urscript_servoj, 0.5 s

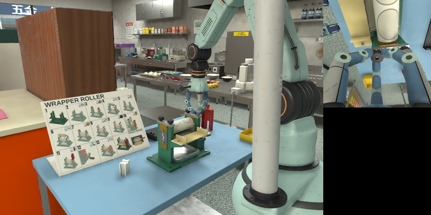R joints 12 12 121 1 42 24, 385 -85 200, 0 -1 -100, 80 -60 0, 20, tips 0 -18 146, 15 9 146, -16 7 146. Torso joints 310. Base. Camera -286 672 501, 74 -61 -27, -64 -77 0
servoj([0.2103, 0.2168, 2.1111, 0.0142, 0.7265, 0.4197])
rq_move(220)
set_thumb([0.000, -0.018, 0.146])
set_index([0.015, 0.009, 0.146])
set_middle([-0.016, 0.007, 0.146])
set_torso([0.310])
set_base([0.000, 0.000, 0.0000])

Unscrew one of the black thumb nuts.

servoj([0.2121, 0.2167, 2.1073, 0.0229, 0.7301, -0.7010])
rq_move(247)
set_thumb([0.000, -0.010, 0.143])
set_index([0.007, 0.003, 0.141])
set_middle([-0.004, 0.005, 0.141])
